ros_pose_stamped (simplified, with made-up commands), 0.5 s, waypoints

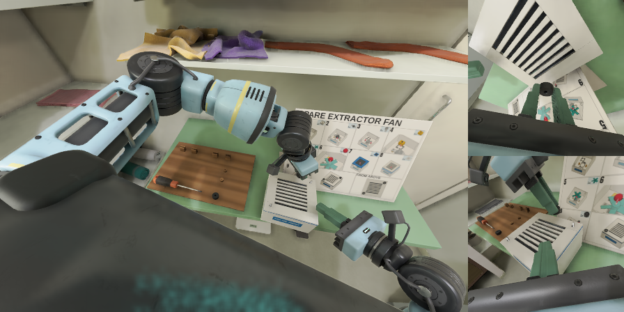R 389 -119 987, 55 75 -37, 80 -60 -1, 0. L 482 -44 1001, 26 -31 -91, 75 66 -1, 22. Base. Camera 116 32 1417, 61 27 -74, 41 -91 0
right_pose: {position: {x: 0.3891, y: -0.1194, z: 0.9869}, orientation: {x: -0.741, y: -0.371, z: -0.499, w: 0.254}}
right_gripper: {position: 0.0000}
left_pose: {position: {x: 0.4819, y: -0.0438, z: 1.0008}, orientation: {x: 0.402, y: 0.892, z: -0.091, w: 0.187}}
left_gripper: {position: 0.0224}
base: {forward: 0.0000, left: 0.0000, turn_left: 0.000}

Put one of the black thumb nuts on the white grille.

right_pose: {position: {x: 0.3893, y: -0.1192, z: 0.9881}, orientation: {x: -0.741, y: -0.371, z: -0.500, w: 0.253}}
left_pose: {position: {x: 0.4829, y: -0.0706, z: 0.9947}, orientation: {x: 0.402, y: 0.891, z: -0.091, w: 0.191}}
left_gripper: {position: 0.0000}
base: {forward: 0.0002, left: 0.0000, turn_left: 0.000}
